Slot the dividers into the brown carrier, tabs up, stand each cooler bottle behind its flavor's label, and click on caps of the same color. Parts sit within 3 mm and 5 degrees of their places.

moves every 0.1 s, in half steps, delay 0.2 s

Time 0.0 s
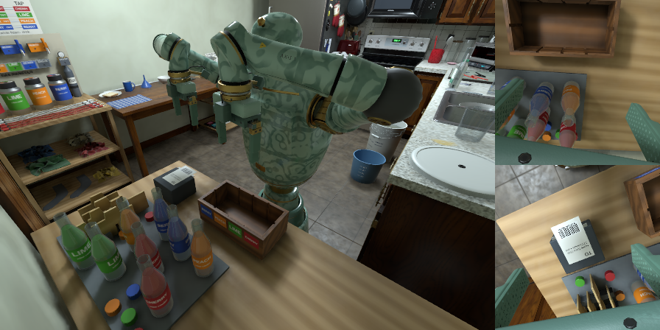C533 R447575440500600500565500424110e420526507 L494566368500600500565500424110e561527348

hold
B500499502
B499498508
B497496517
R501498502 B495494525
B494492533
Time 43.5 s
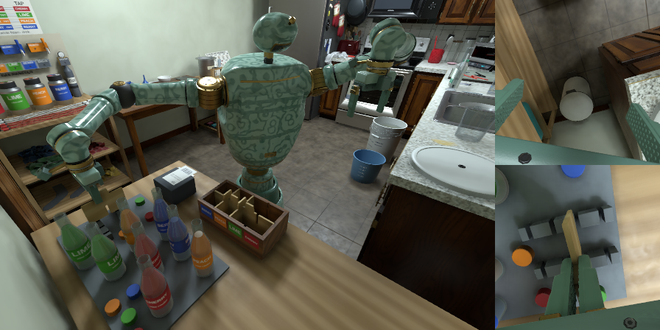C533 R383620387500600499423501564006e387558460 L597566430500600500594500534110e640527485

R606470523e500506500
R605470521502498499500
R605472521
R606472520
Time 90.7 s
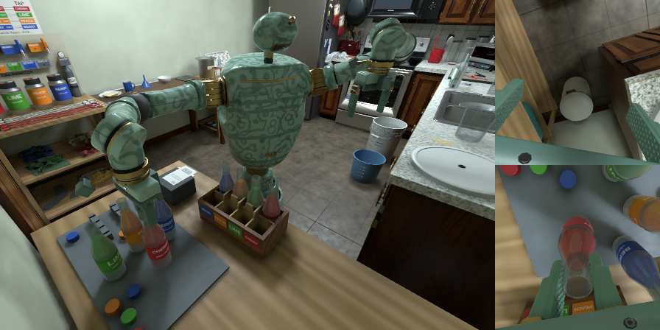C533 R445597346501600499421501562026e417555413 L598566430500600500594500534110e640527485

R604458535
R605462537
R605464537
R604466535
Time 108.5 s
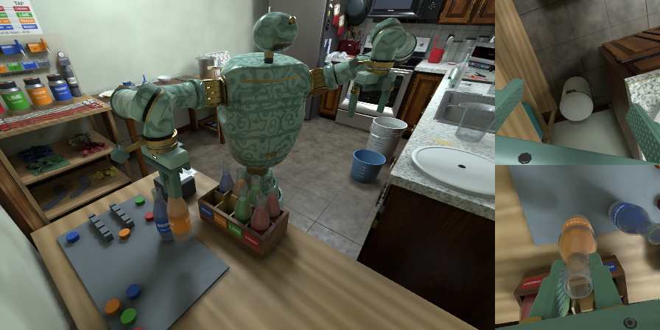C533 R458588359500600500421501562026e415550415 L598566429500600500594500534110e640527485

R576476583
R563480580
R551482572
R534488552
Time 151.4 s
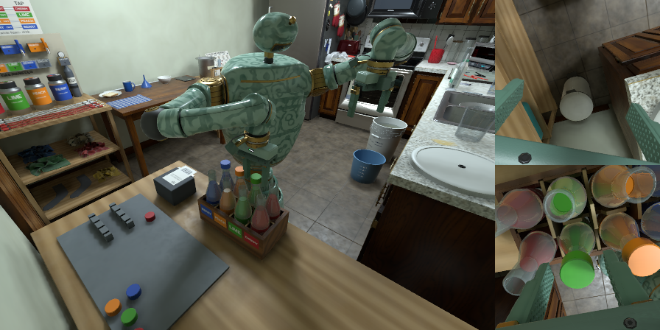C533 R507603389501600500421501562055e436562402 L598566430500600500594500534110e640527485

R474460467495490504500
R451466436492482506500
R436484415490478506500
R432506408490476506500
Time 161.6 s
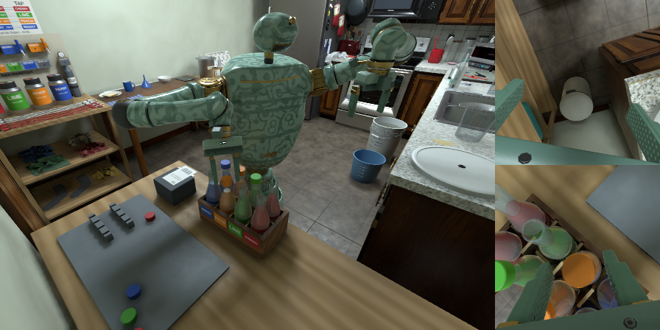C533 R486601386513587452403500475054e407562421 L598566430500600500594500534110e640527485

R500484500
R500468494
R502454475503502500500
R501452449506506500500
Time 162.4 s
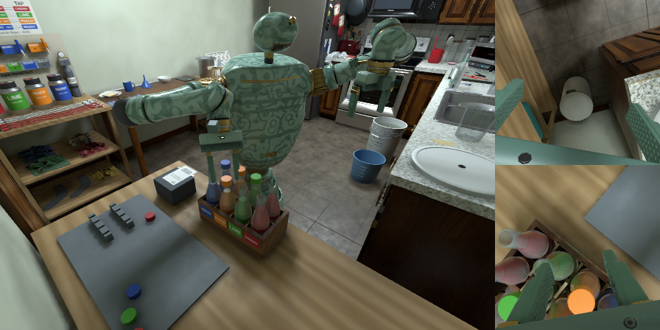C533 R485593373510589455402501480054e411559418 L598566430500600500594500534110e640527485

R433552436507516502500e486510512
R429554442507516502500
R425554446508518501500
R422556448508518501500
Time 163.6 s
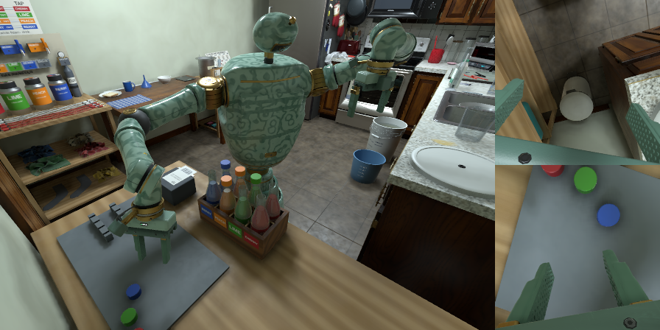C533 R439628335497597475401502517054e413570416 L598566430500600500594500534110e640527485

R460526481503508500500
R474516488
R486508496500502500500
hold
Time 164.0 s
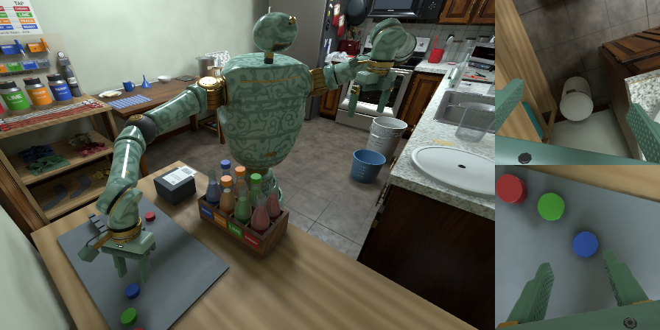C533 R430634330497598479403502523054e418572413 L598566429500600500594500534110e640527485

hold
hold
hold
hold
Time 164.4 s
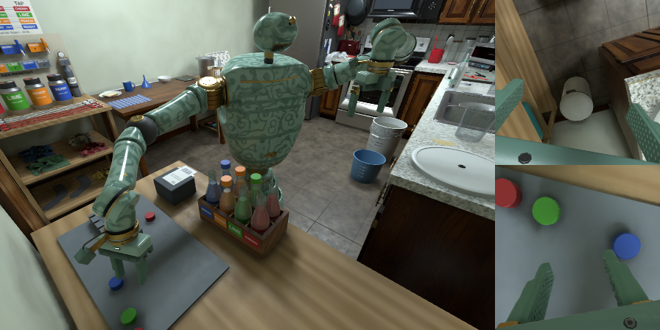C533 R429635330497598479403502523054e418573412 L598566430500600500594500534110e640527485

R498498501
R488498505
R472498511
R449500520
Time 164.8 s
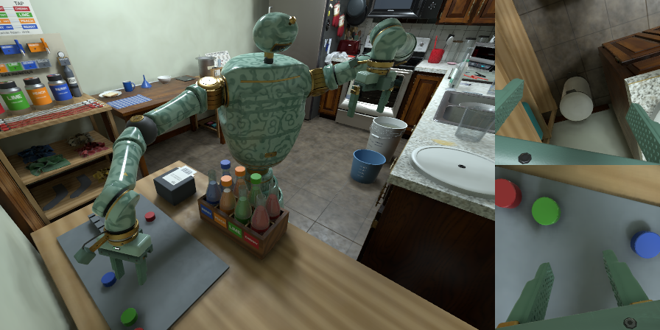C533 R428635330497598479403502523054e418573413 L598566430500600500594500534110e640527485

R430502528
R422512529
R427524525
R454540510
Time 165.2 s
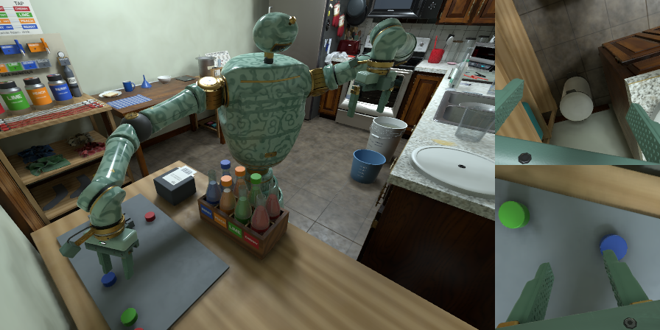C533 R417635334497598479403502523054e413572417 L598566430500600500594500534110e640527485

R480548498
R495540494
R498526494
R499512498
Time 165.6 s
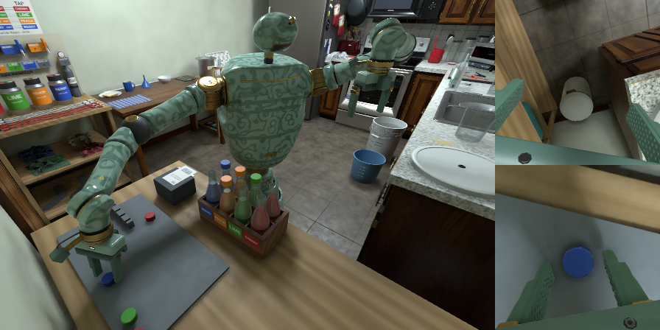C533 R409645335497598479403502523054e412576418 L598566429500600500594500534110e640527485

hold
hold
R500498500500500500460
R500498500500500500460
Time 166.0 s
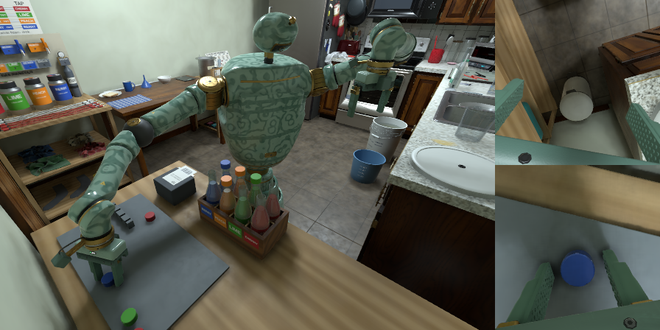C533 R408647335497598479403502523054e413577417 L598566430500600500594500534110e640527485

R500498500500500500460
R501498502500500500490
R501498502500500500490
R498500501500500500490
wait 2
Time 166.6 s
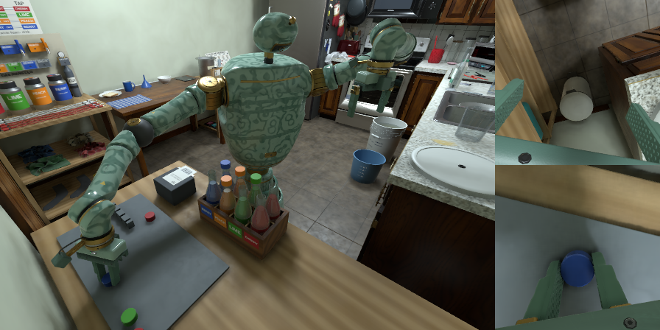C533 R409647335497598479403502523032e413577417 L598566430500600500594500534110e640527485

hold
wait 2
R501482502
R505462506
R518438518
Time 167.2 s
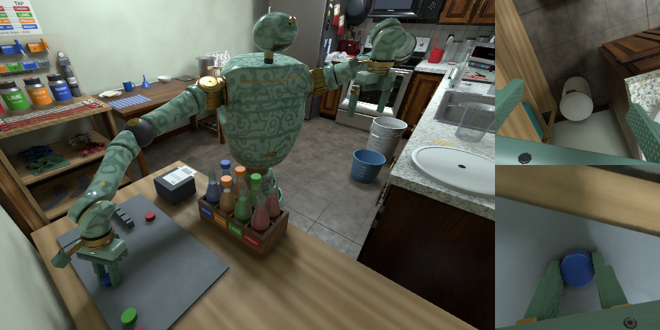C533 R409647335497598479403502523032e413577417 L598566430500600500594500534110e640527485

R534422534
R549418548
R559424557
R567434564
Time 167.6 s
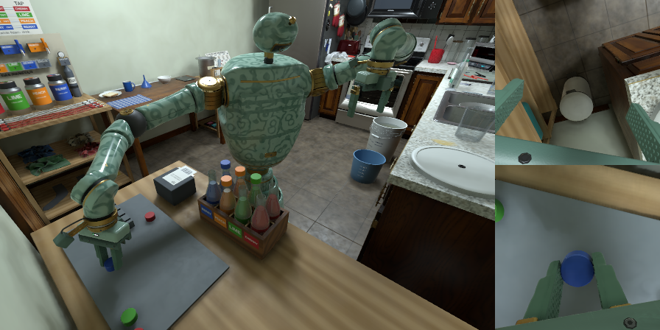C533 R413633340496598478403501523032e407571422 L598566430500600500594500534110e640527485

R570438567
R571442568
R572446570
R574448568503500500500
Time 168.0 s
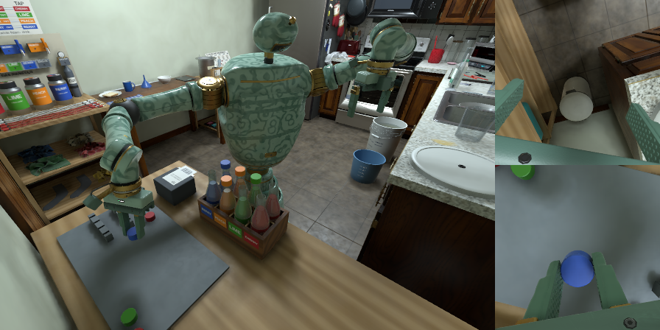C533 R427619354496598478403501523032e399565431 L598566430500600500594500534110e640527485

R574450568
R577452571
R575452573
R575452573e508484485
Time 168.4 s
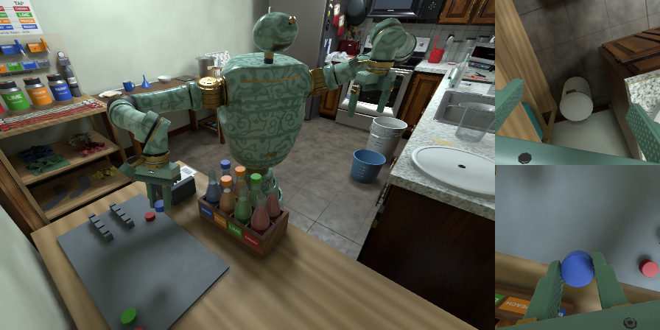C533 R443608368495598479403501523032e397563434 L598566430500600500594500534110e640527485

R577452571
R575450570
R572454570
R567458564
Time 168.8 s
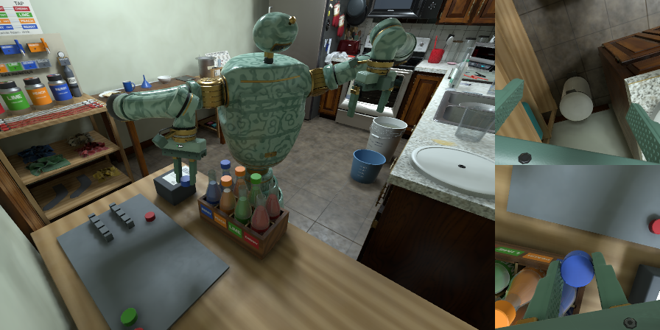C533 R458598384495598479403500523032e399560432 L598566430500600500594500534110e640527485

R557464554
R541474539
R525484523
R512492511
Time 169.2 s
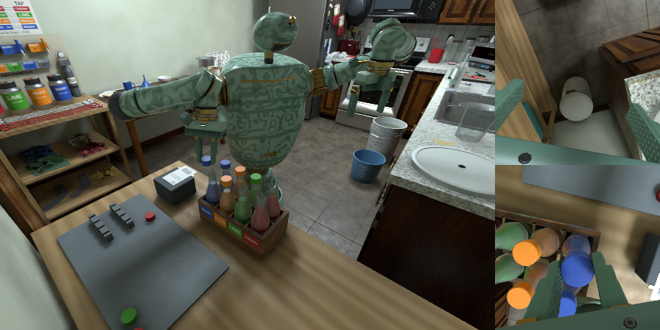C533 R472589397495598479403500523032e406557422 L598566430500600500594500534110e640527485

R504496505
hold
hold
R498512494
R497528490
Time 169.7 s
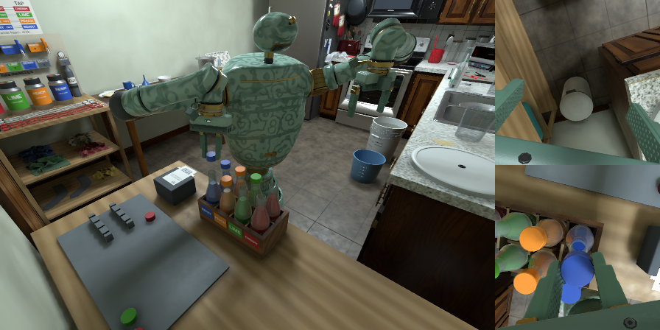C533 R473588398495598480403500523032e407556421 L598566430500600500594500534110e640527485

R497540490
R498542494
R499536498
R500528500
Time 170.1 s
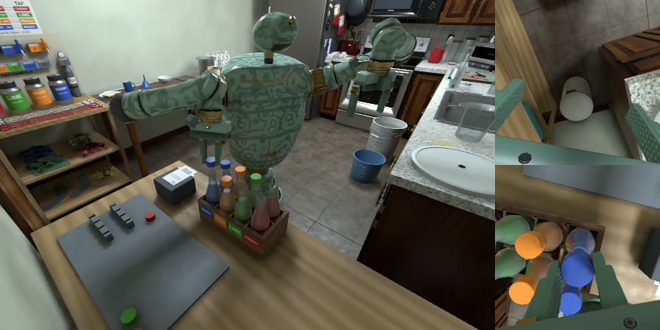C533 R473595396495598480403500523032e406559422 L598566430500600500594500534110e640527485

R500526500
R500528500
R500526500
R500522503
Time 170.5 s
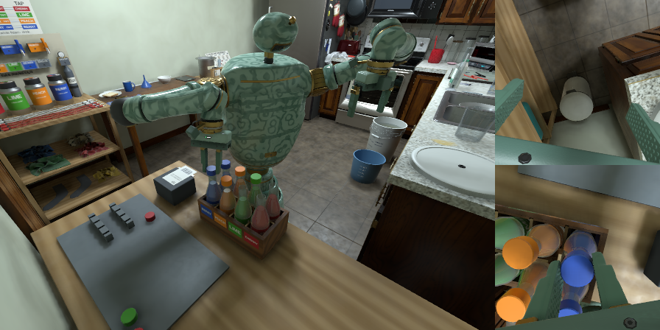C533 R473600396496598480403500523032e406561423 L598566430500600500594500534110e640527485

R498524501
hold
hold
hold
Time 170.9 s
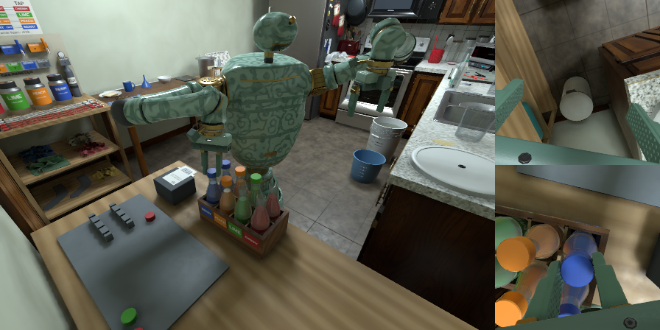C533 R473602396496598478403501523032e405562423 L598566430500600499594500534110e640527485

R500516500
R500510500502500499500
R500504500500500500500
R500500500500500500522
hold
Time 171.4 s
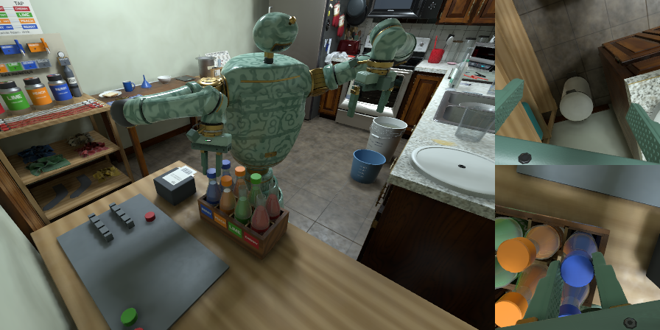C533 R473602396496598479403501523032e405562423 L598566430500600500594500534110e640527485

hold
hold
R500494503
R501482502
R500466500
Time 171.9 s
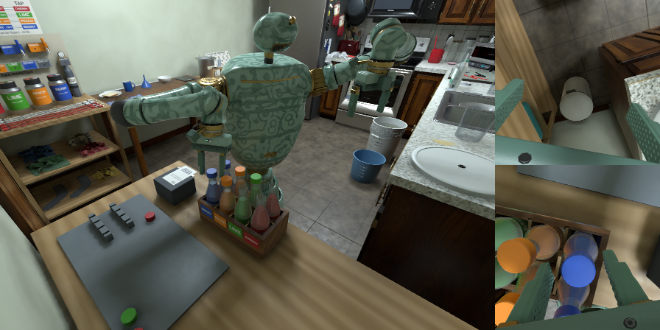C533 R473602396496598479403501523054e405562423 L598566430500600500594500534110e640527485

R493440495500502500500
R482424489501504502500
R458456475504508499500
R433502465509514498500
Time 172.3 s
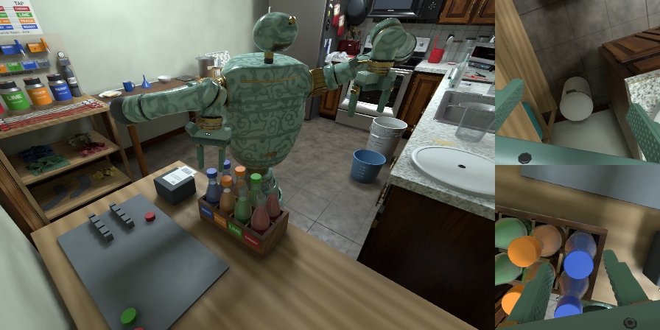C533 R472595396496598479403501524054e406559423 L598566430500600500594500534110e640527485

R416536472509518498500
R412552486509520498500
R412558499507520496500
R413560506507518496500
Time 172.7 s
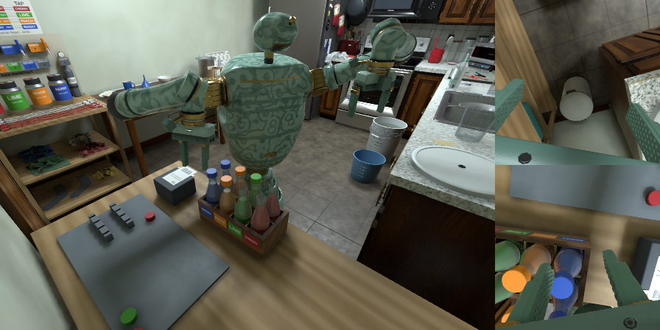C533 R460592390495599484405501533054e400559430 L598566429500600500594500534110e640527485

R413562509506518498500
R416564509507518496500
R417562510507518496500
R418564512507518496500
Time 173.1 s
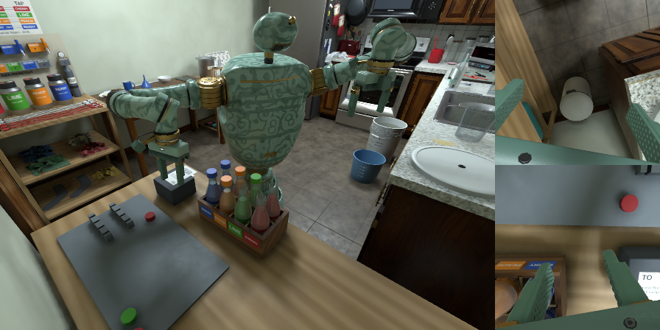C533 R439607390497600491412501547054e390560448 L598566430500600500594500534110e640527485

R424570512506516498500
R431572511505514496500
R447570509503512497500
R463564506502508499500
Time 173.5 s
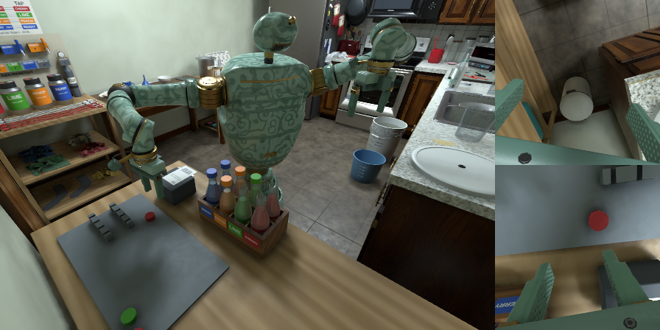C533 R424620392499600497418501557054e388560456 L598566430500600500594500534110e640527485

R481546503502504499500
R494528502
R498512501
hold
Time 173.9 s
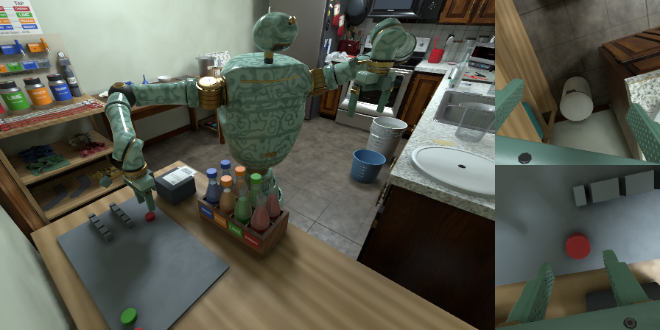C533 R416634393501600499421501562054e387560458 L598566430500600500594500534110e640527485

hold
R500512500
R500528500
R500542500
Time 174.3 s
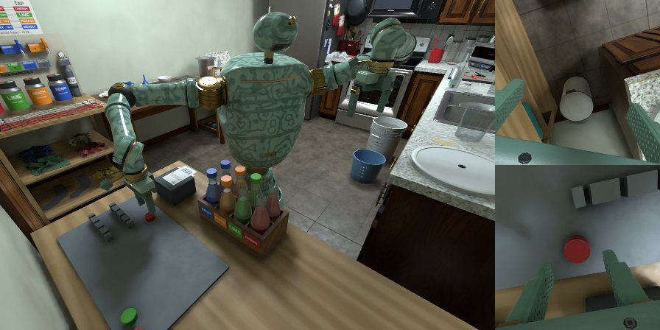C533 R416635393501600499421501562054e387560457 L598566430500600500594500534110e640527485

R501550502
R501542502
R500526500
R500512500
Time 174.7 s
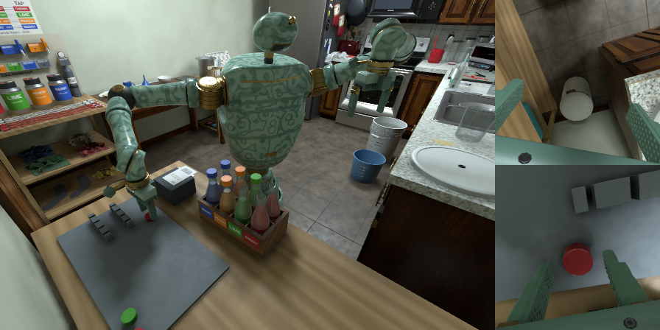C533 R416645393501600500421501562054e388561454 L598566430500600500594500534110e640527485

hold
hold
R498498501500500500460
R498498501500500500460
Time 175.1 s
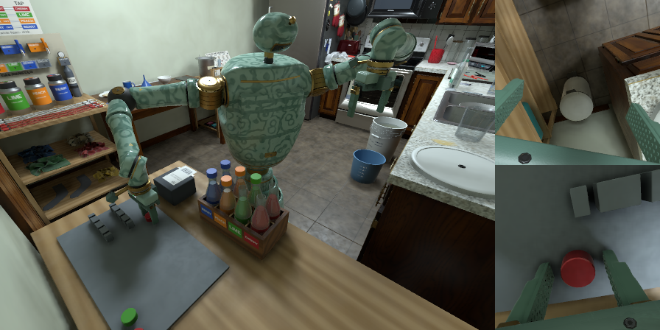C533 R416648393501600499422501562054e388562453 L598566430500600500594500534110e640527485

R500498500500500500464
hold
hold
hold
R503484500
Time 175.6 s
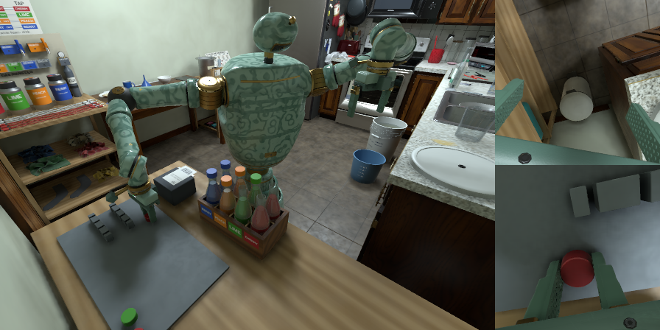C533 R416647393501600500421501562032e388561453 L598566430500600500594500534110e640527485

R509466498e495502510
R529446494
R552432487
R571430482
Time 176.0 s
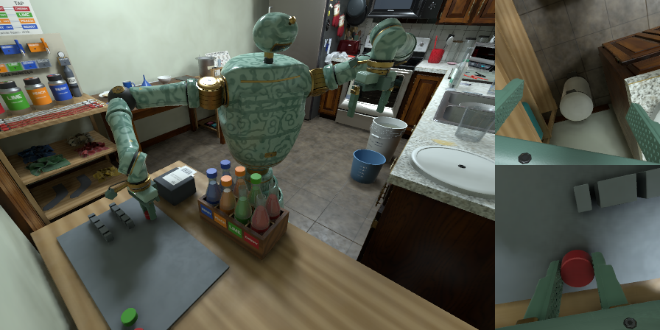C533 R418641392501600499421502562032e388562454 L597566430500600500594500534110e640527485

R581434478
R586440477
R588442477
R590442476
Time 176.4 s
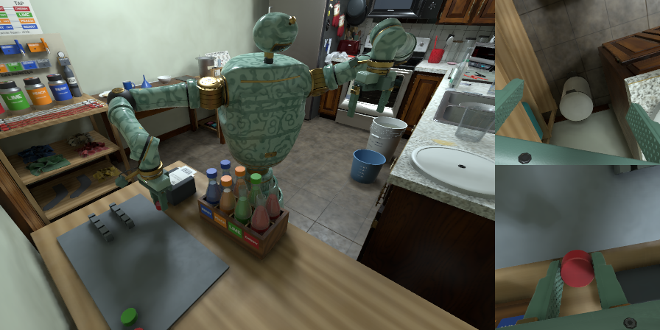C533 R432628388501600499421501562032e390562449 L598566430500600500594500534110e640527485

R591446478e538494428
R593448476e547490426
R591448475e553490429
R590448476
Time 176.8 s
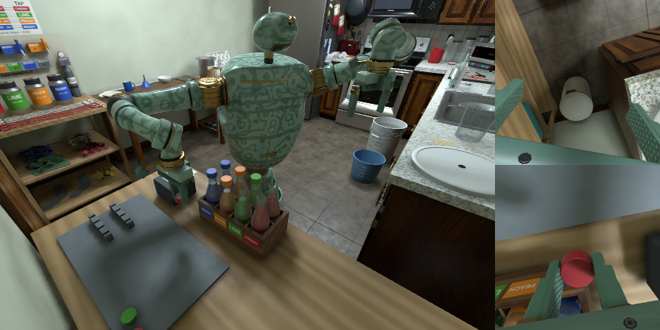C533 R451616383501600499421501562032e396563435 L598566430500600500594500534110e640527485

R591450478
R593450476
R591450475
R591450475
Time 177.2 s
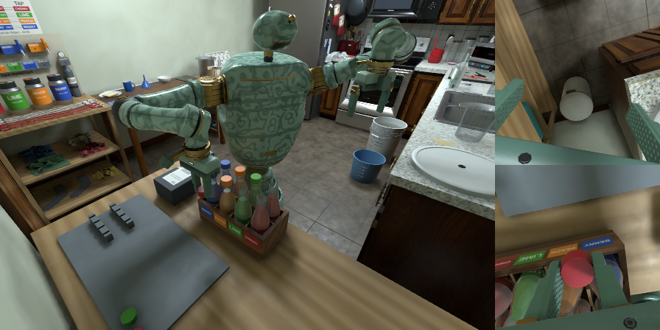C533 R473604378501600500421501562032e412559416 L598566430500600500594500534110e640526485

R593452476
R593452476
R593456476
R584464478
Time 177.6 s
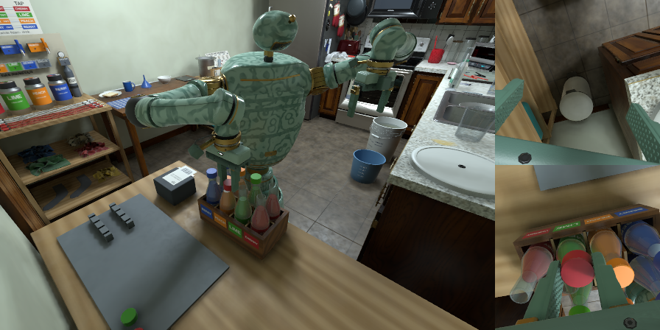C533 R491594373501600500421500562032e426555407 L598566430500600500594500534110e640526485

R569476483
R546490487
R526500494
R510504497
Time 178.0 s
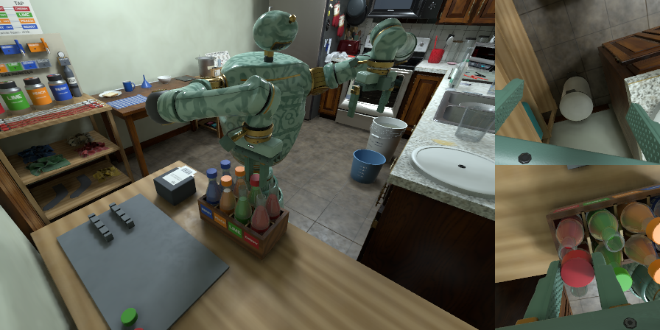C533 R508588368500600500421500562032e443550401 L598566430500600500594500534110e640526485

hold
hold
hold
hold
hold
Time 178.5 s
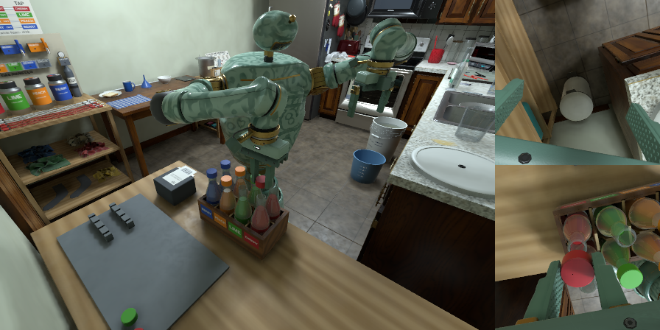C533 R510588368501600500421501562032e447550400 L598566430500600500594500534110e640526485

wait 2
R498514501
R498528501
R500540500
R501546502
R501538502
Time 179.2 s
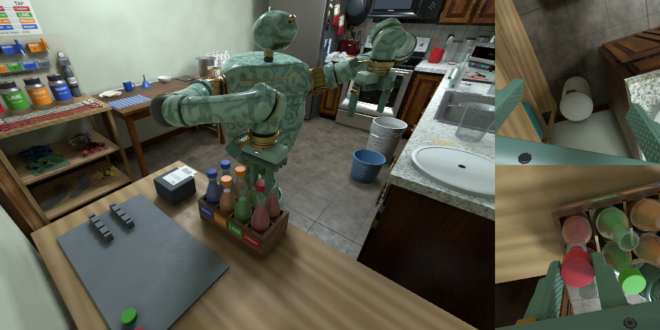C533 R510592367501600500421501562032e446552400 L598566430500600500594500534110e640526485

R500526500
R498524501
R498526501
R498526501
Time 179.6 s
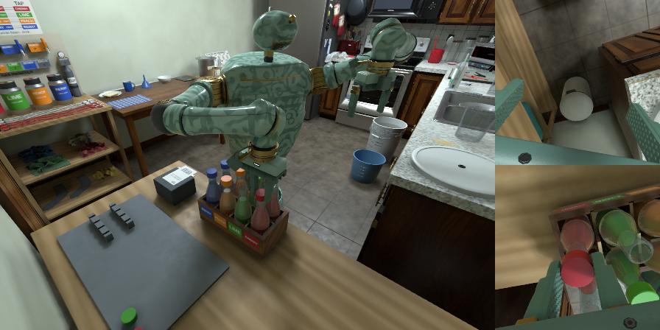C533 R510600367501600500421501562032e445557400 L598566430500600500594500534110e640526485

R498522501
R498524501
hold
hold
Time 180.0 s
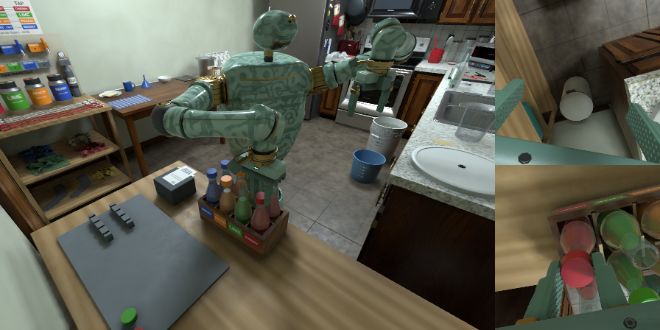C533 R510602367501600499421502562032e445559400 L598566430500600499594500534110e640526485

hold
R498516501
R498510501
R498506501500500500500
R498502501500500500523
R498500501
